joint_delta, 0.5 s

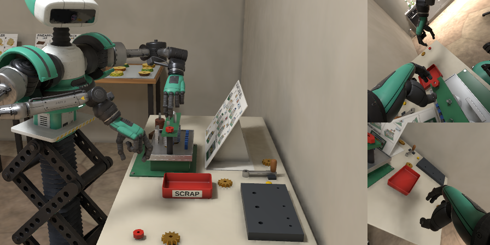R joints 63 79 -62 137 57 -63 46, 418 -203 179, 0 0 -100, 96 28 0, 51, tips 15 14 124, 23 79 125, 6 79 125, -10 40 66, -21 39 60. L joints 90 60 -79 118 103 -63 -21, 419 99 237, -1 0 -100, -24 97 1, 38, tips 16 -20 124, 24 -73 126, 6 -73 125, -10 -40 66, -22 -40 59. Torso joints 264. Base. Camera 961 -1244 692, -32 89 -33, 94 34 0

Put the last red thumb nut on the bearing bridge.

R515501481499499504502501t500500500i500500500m500500500r500500500l500500500 L525549484592344525809500t500500500i500500500m500500500r500500500l500500500 T501 B500500500
